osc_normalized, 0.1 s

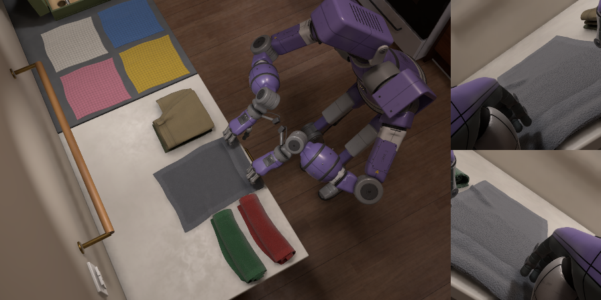R 549 -64 843, 14 4 -99, 99 0 14, 43, tips 15 18 124, 21 75 125, 4 76 126, -12 76 122. L 550 95 844, 15 -3 -99, -99 0 -15, 42, tips 15 -18 124, 21 -75 125, 5 -75 125, -12 -76 122. Base. Camera 958 632 2415, -20 -39 -90, -89 46 0

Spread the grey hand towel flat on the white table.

[-0.012, 0.002, -0.040, -0.001, -0.078, 0.000, 0.11, 0.000, 0.000, 0.000, 0.000, 0.000, 0.000, 0.000, 0.000, 0.000, 0.000, 0.000, 0.000, -0.010, -0.001, -0.044, 0.001, -0.075, 0.000, 0.12, 0.000, 0.000, 0.000, 0.000, 0.000, 0.000, 0.000, 0.000, 0.000, 0.000, 0.000, 0.000, 0.000, 0.000, 0.000]
